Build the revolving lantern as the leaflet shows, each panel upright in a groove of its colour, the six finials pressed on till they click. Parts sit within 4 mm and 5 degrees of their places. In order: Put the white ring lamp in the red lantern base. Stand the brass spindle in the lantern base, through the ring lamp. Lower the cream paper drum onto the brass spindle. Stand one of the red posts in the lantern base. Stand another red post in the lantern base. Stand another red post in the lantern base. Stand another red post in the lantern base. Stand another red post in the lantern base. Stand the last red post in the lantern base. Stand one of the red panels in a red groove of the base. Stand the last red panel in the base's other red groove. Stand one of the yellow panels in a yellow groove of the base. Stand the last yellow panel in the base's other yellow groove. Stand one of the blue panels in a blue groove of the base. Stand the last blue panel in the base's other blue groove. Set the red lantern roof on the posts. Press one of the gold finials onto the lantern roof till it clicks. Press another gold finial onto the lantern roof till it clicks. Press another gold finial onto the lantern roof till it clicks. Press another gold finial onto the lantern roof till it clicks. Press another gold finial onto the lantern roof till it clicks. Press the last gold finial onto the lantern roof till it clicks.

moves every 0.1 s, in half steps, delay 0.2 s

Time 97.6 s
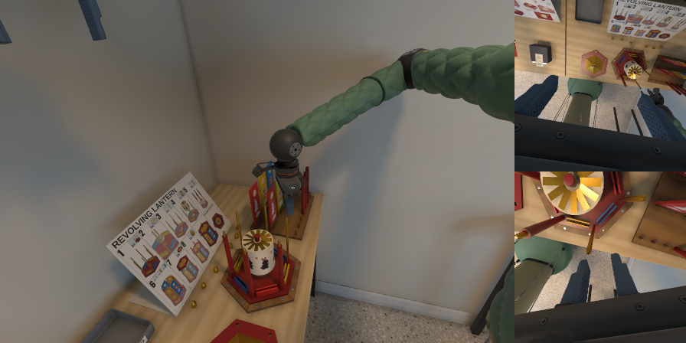C529 R517618401500600500486500599030e633528444 L434494339500600500540500591110e437458213

R545500608
R543502604
R543504608
R541506604
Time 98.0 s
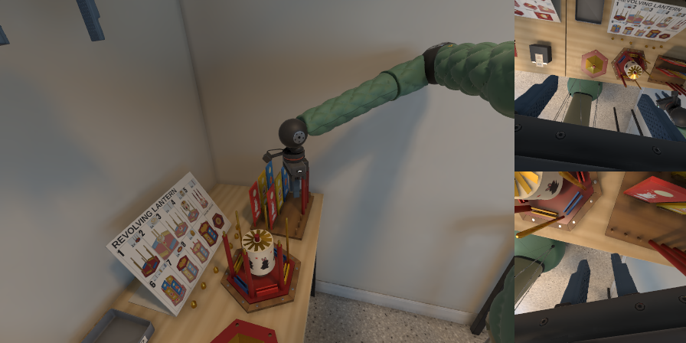C529 R524619420500600500486500599030e644527442 L434494339500600500540500592110e437458213

R541508604
R537512596
R536518586
R525532561
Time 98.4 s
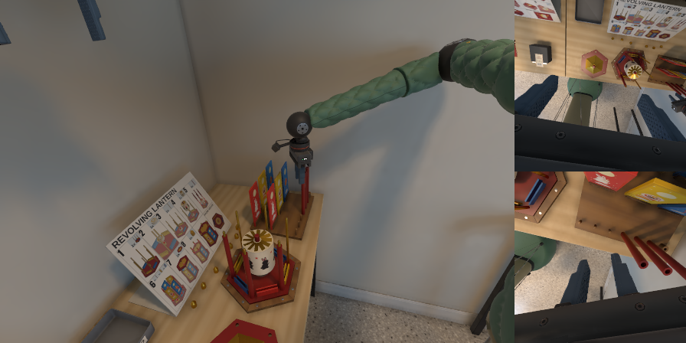C529 R533621443500600500486500599030e653526438 L434494339500600500540500591110e437458212

R514548533
R503558510
R502558500
R502542496
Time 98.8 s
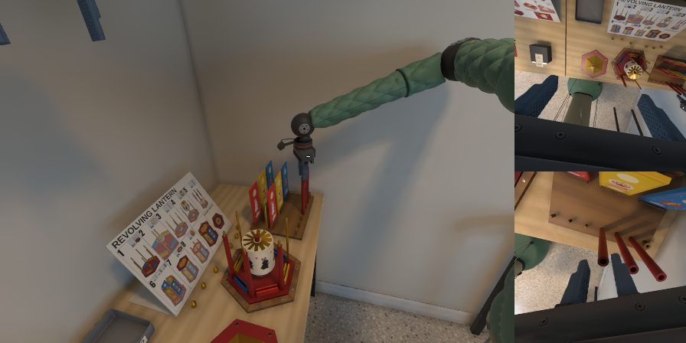C529 R538629457500600500486500599030e654526438 L434494339500600500540500592110e437458212

R502518496
hold
hold
hold
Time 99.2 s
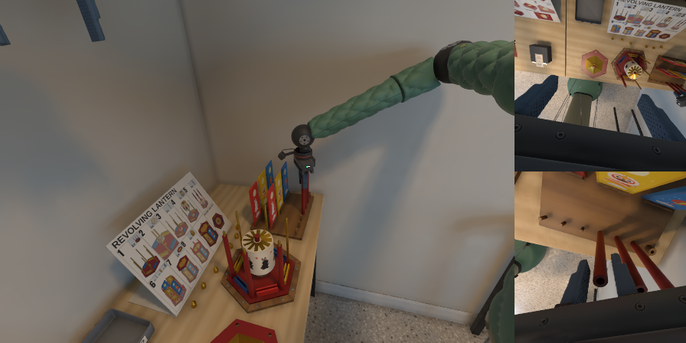C529 R538637457500600500486500599030e652527439 L434494339500600500540500591110e437458212

hold
R500498498
hold
R502496498
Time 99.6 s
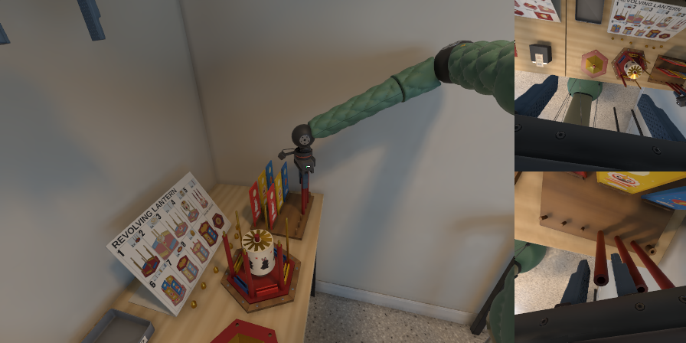C529 R538637457500600500486500599030e652527439 L434494339500600500540500591110e437458212

hold
hold
hold
R500496498500500500470
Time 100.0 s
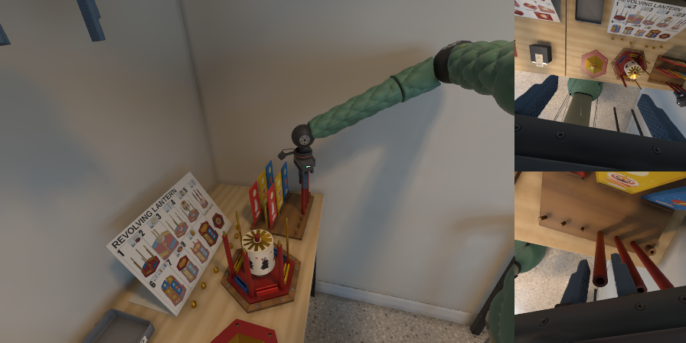C529 R538637457500600500486500599030e652527439 L434494339500600500540500591110e437458212

hold
hold
hold
R502484496
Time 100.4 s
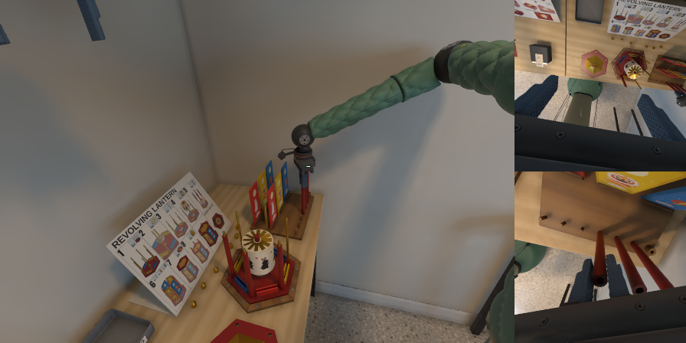C529 R538637458500600500486500599015e652527439 L434494339500600500540500591110e437458212

R502458496
R500440496
R494436492
R481444479
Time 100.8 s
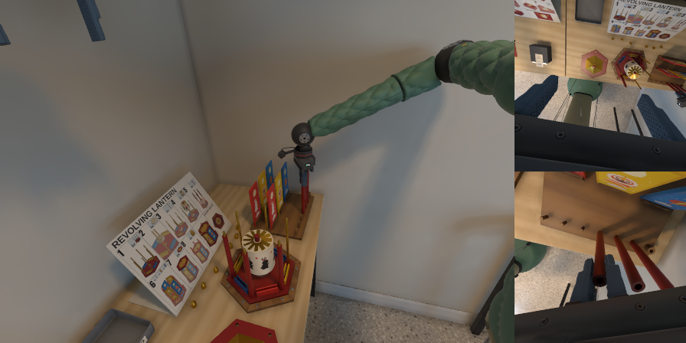C529 R538632457500600500486500599014e654526438 L434494339500600500540500591110e437458212

R458446464
R440448451
R431444442
R427442436e433502525
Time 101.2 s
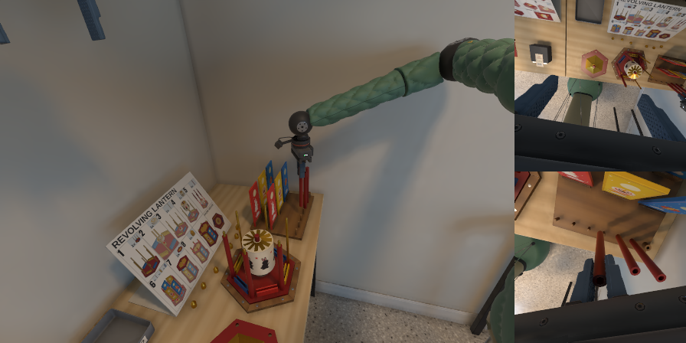C529 R532621453500600500486500599014e651526439 L434494339500600500540500592110e437458212

R427440436e427500524
R427440436e423494524
R427440436e419500520
R427440436e415498520
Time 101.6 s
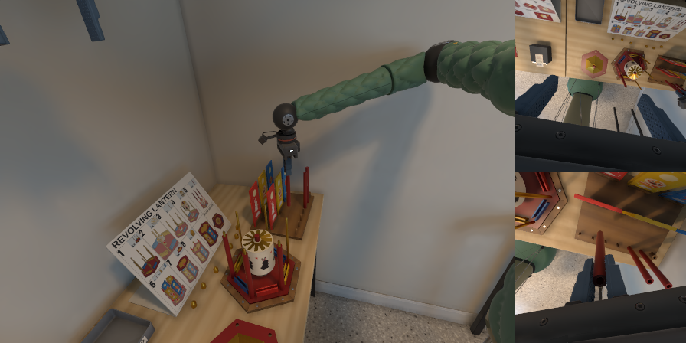C529 R517610440500600500486500599014e639526443 L434495339500600500540500591110e437458212

R427442434e409498517
R425442436e405492517
R427444438
R425444436
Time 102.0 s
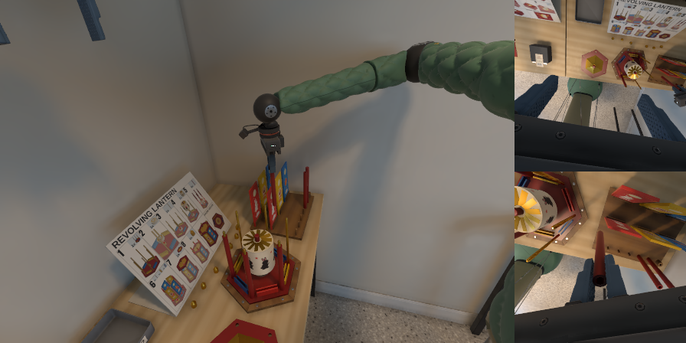C529 R502598428500600500486500599014e624524446 L434494339500600500540500591110e437458212

R425444434
R427448436
R427452434
R433462441
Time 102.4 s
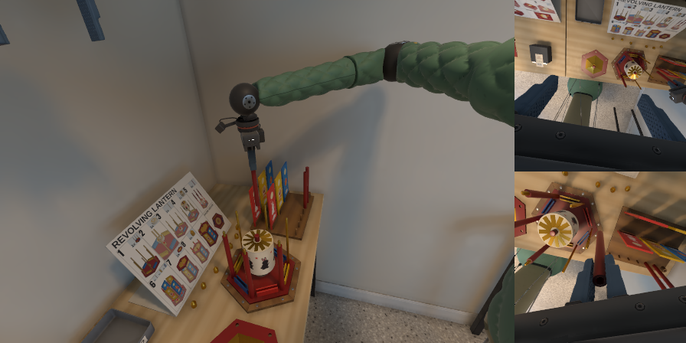C529 R486588415500600500486500599014e606522448 L434494339500600500540500591110e437458212

R450480455
R471494473
hold
hold
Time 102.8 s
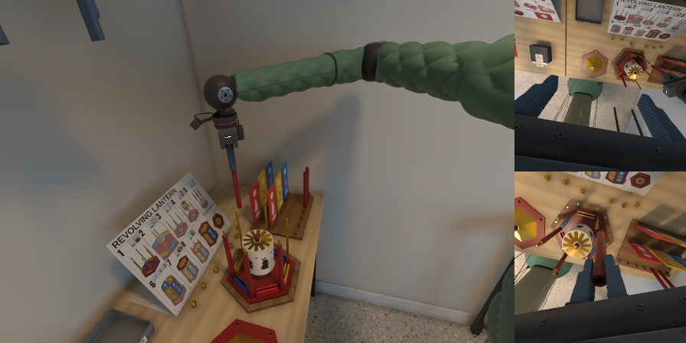C529 R474582405501600500486500599014e593521447 L434494339500600500540500591110e437458213

hold
hold
hold
R496506496e478500497
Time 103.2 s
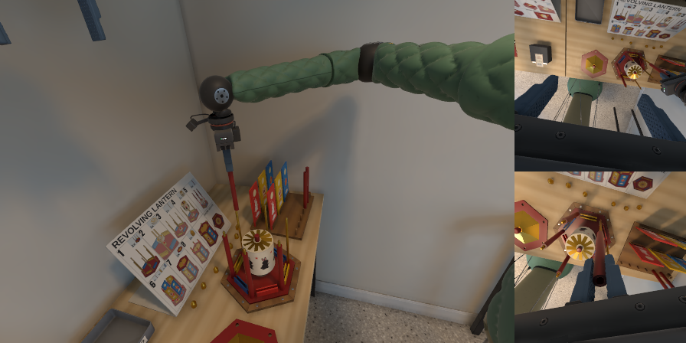C529 R473582404500600500486500599014e592522447 L434494339500600500540500591110e437458213

R494518496
R496530498
R500538498
R502564498
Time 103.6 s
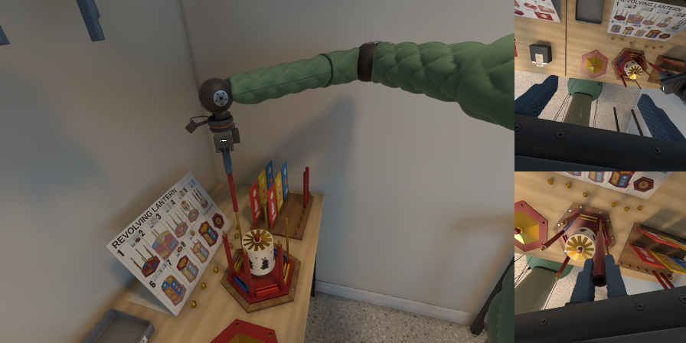C529 R472584404500600500486500599014e591521447 L434494339500600500540500592110e437458213

R502586496e478532497
R502604496e476532497
R502610498
R502612498
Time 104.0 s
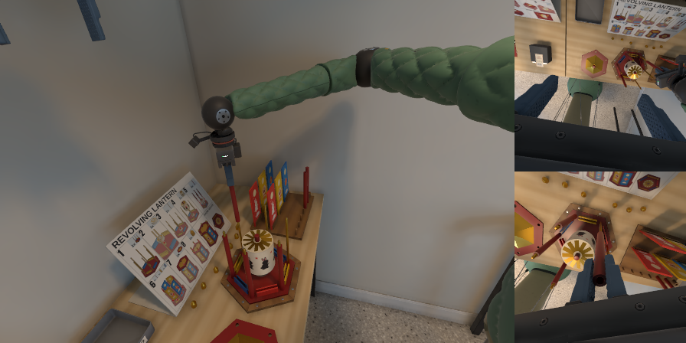C529 R472597404500600500486500599014e591526447 L434494339500600500540500591110e437458213

R502608496
R502602496
R500592498e468536492
R500566498e468526492
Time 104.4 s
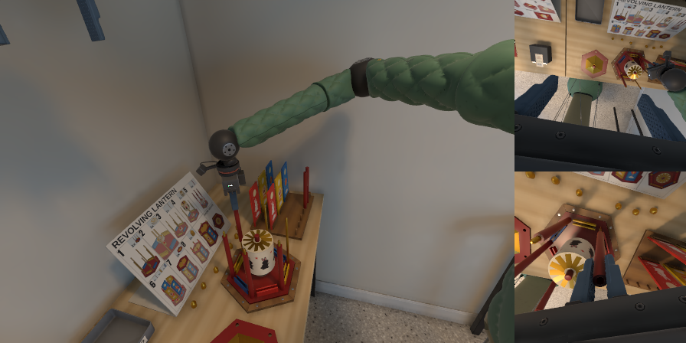C529 R472624404500600500486500599014e587536446 L434494339500600500540500592110e437458213

R500538496e478518495
R502516496
hold
hold
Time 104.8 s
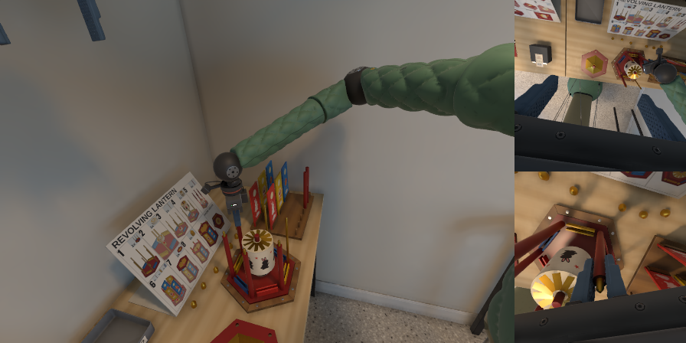C529 R472636404500600500486500599014e585539445 L434494339500600500540500591110e437458213

hold
R500498498500500500516
hold
hold
hold
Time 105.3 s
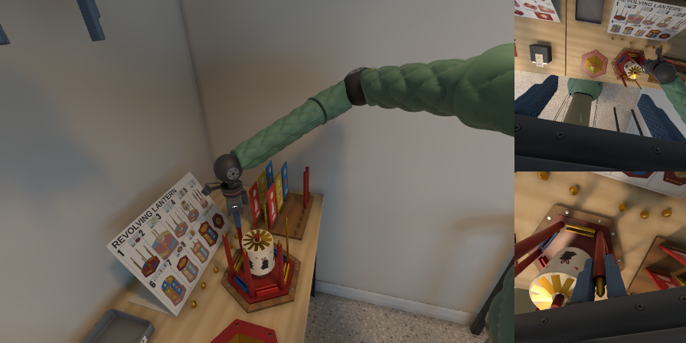C529 R472636404500600500486500599014e585539445 L434494339500600500540500591110e437458213

R502492496
R502466496
R502440496
R500418496
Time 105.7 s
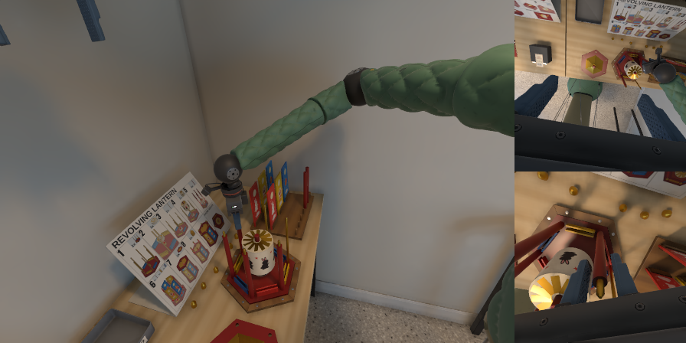C529 R472635405500600500486500599030e585538445 L434495339500600500540500592110e437458213

R504412498e500474502
R512434507e506478502
R523464517e516486503
R546488538
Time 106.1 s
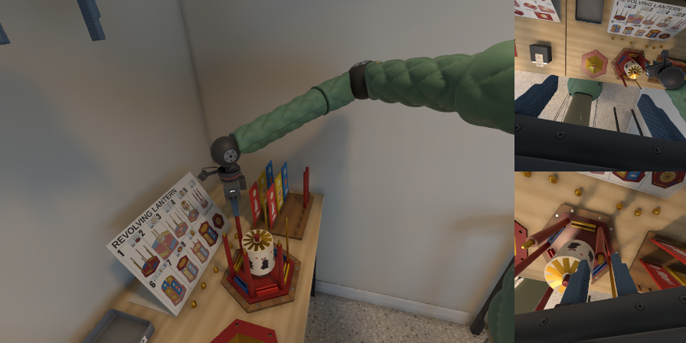C529 R473619405500600500486500599030e589533446 L434494339500600500540500591110e437457213

R567492559
R583496568
R588496573
R586496572
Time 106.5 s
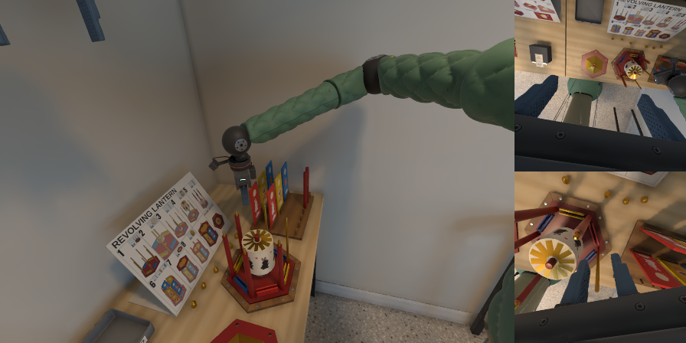C529 R485618416500600500486500599030e605531447 L434495339500600500540500591110e437458213

R586496574
R586498574
R584500574
R584502574
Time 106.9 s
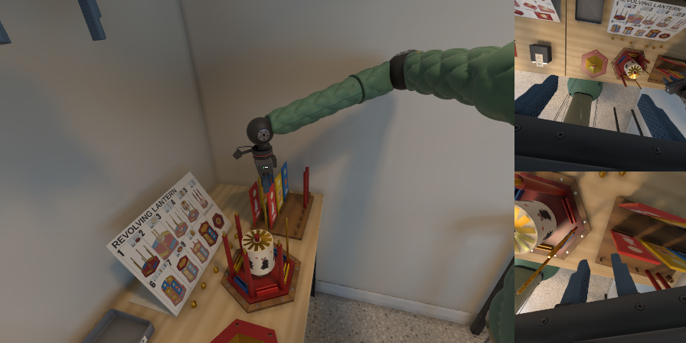C529 R503618432500600500486500599030e625530446 L434494339500600500540500592110e437458212

R586502574
R588502576
R586504574
R585506572
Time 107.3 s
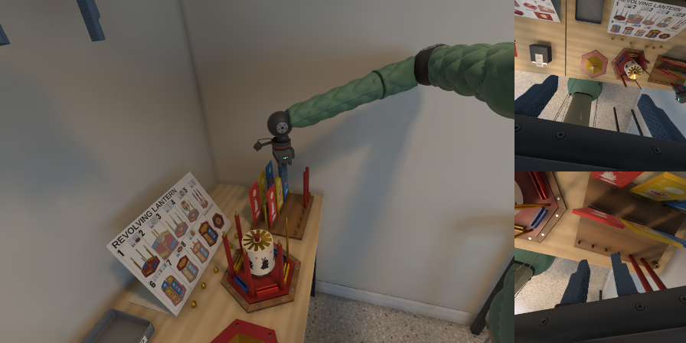C529 R520619448500600500486500599030e642527442 L434494339500600500540500592110e437458212

R583510570
R575516562
R563524553
R539540530
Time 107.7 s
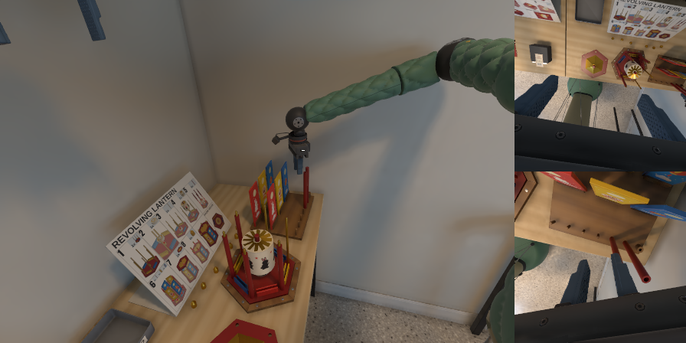C529 R537622463500600500486500599030e655525438 L434494339500600500540500592110e437458212

R517556513
R504558500
R502550500
R500528498
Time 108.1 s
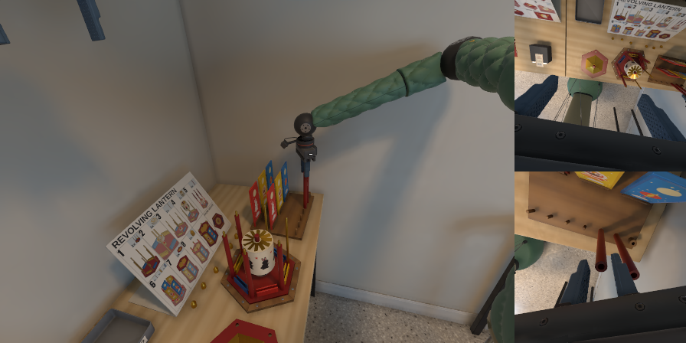C529 R542631468500600500486500599030e656525438 L434494339500600500540500592110e437458212

hold
hold
hold
hold
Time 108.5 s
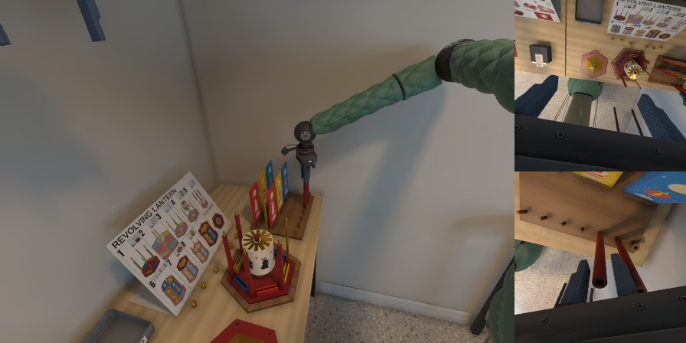C529 R542637468500600500486500599030e653526438 L434494339500600500540500591110e437458212

hold
R500496498500500500470
hold
hold
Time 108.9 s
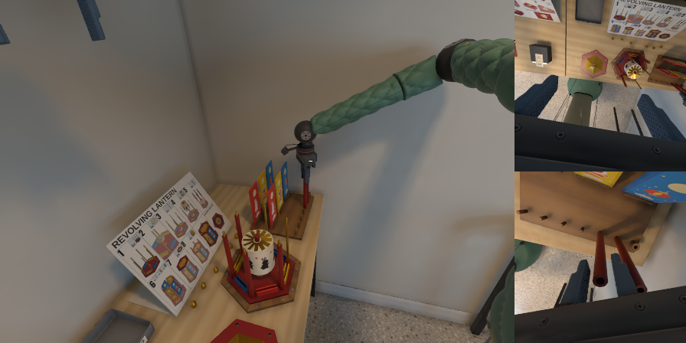C529 R542637468500600500486500599030e653526438 L434494339500600500540500592110e437458212

R502496496
hold
hold
R500482498
R500458498
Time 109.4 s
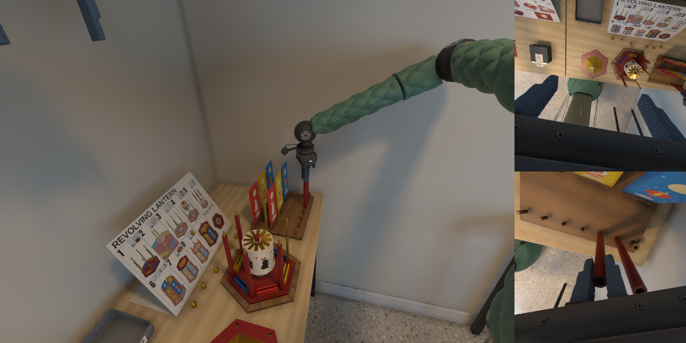C529 R542637468500600500486500599014e653526438 L434494339500600500540500591110e437458212

R500442494
R499440488
R491442472
R483444449
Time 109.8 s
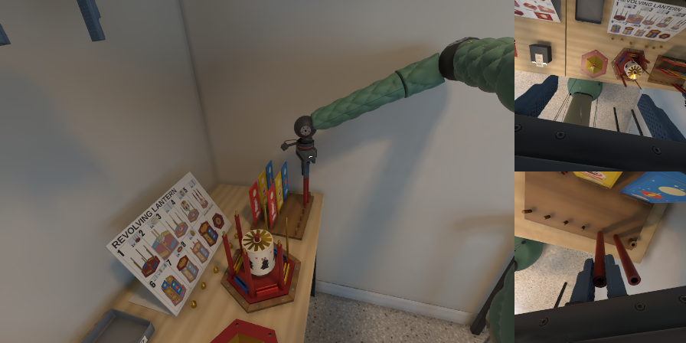C529 R542631468500600500486500599014e656525438 L434494339500600500540500591110e437458212

R474446427
R468444414
R466442410
R469440408
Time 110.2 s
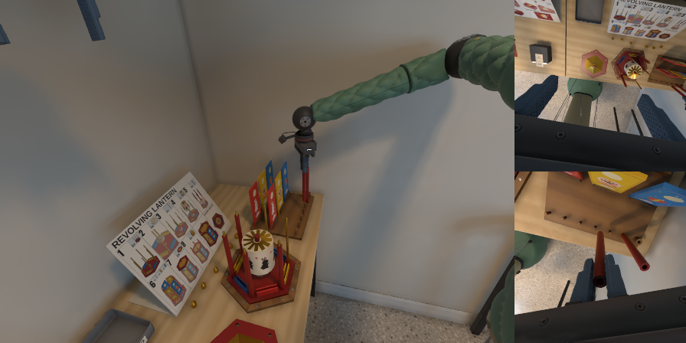C529 R539620459500600500486500599014e658524437 L434494339500600500540500592110e437458212

R469440406
R469440408
R466442410
R467442408
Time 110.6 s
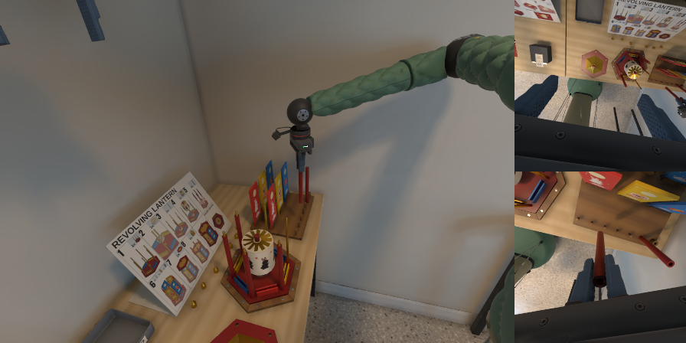C529 R531607438500600500486500599014e655524438 L434494339500600500540500592110e437458212

R467444406
R467444408
R467444406
R467446406e429504522
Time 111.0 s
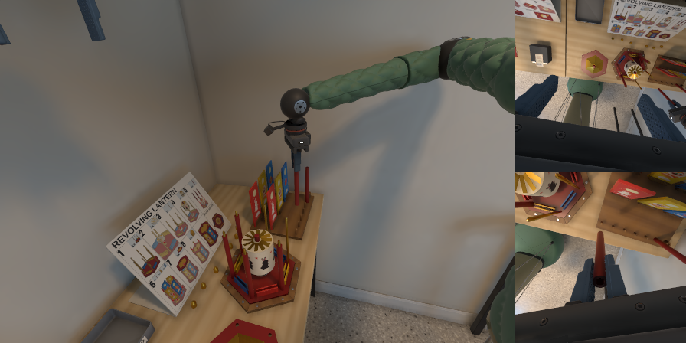C529 R524596420500600500486500599014e647525441 L434494339500600500540500591110e437458213

R467450408e425498522
R467452408e419502518
R472464417e423506516
R479480437500500500500
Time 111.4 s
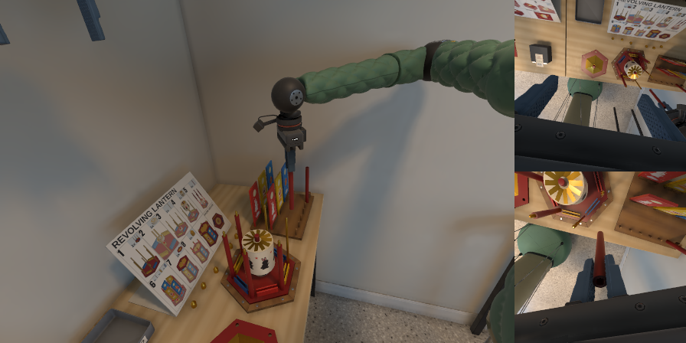C529 R517586402500600500486500599014e634525444 L434494339500600500540500591110e437458213

R488494461
hold
hold
hold
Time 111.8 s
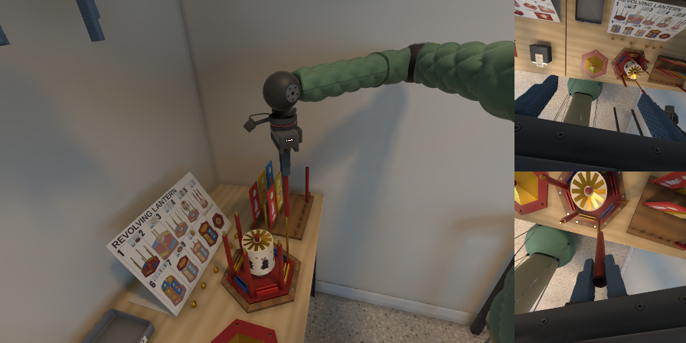C529 R513582391500600500486500599014e626526446 L434494339500600500540500591110e437458213

R502496496
hold
hold
R500496494
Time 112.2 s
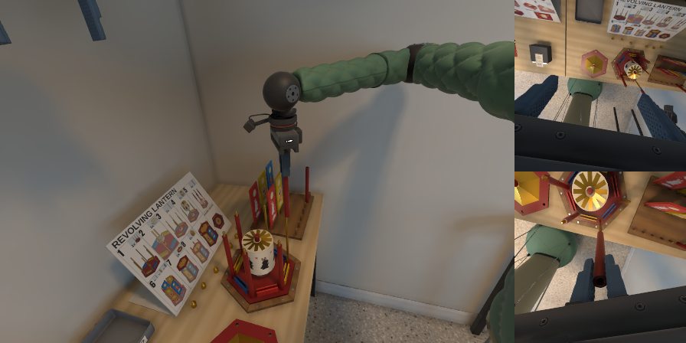C529 R513582391500600500486500599014e626526446 L434494339500600500540500591110e437458213

hold
hold
hold
R500508498
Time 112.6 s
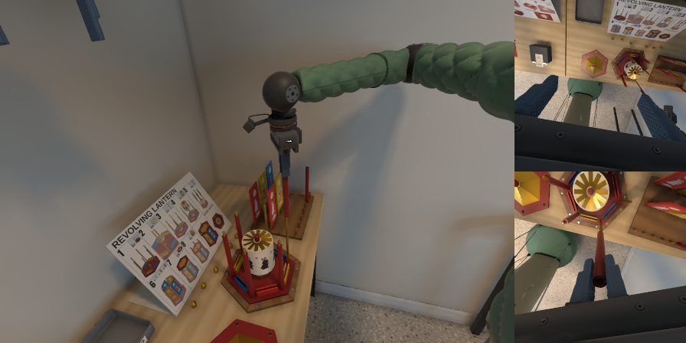C529 R513582390500600500486500599014e626526446 L434494339500600500540500592110e437458213

R498518500
R498530500
R500540498
R500564496
R502588496
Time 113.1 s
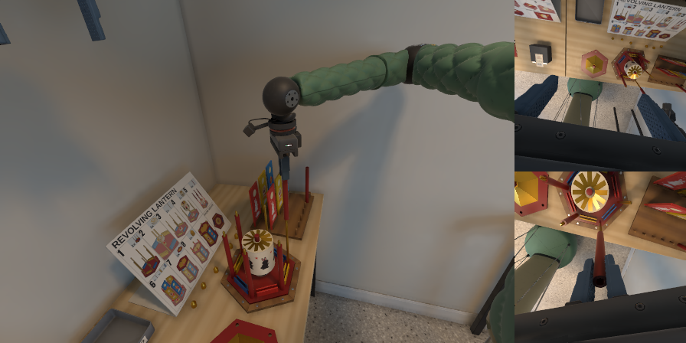C529 R513587391500600500486500599014e626527446 L434494339500600500540500591110e437458213

R502604498
R502610498e476528501
R502608496e476524503
R502610496
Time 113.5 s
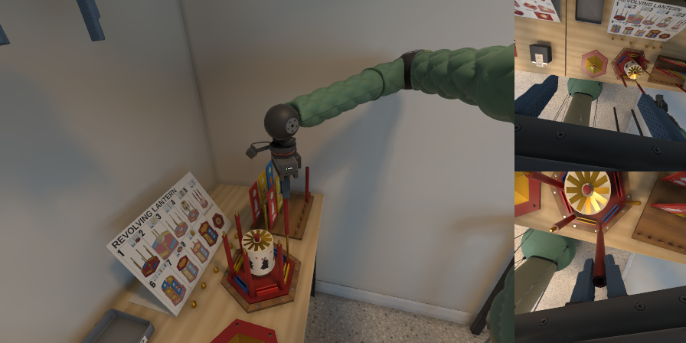C529 R512606391500600500486500599014e624532446 L434494339500600500540500592110e437458213

R502602496
R500592496
R500566498
R502540498
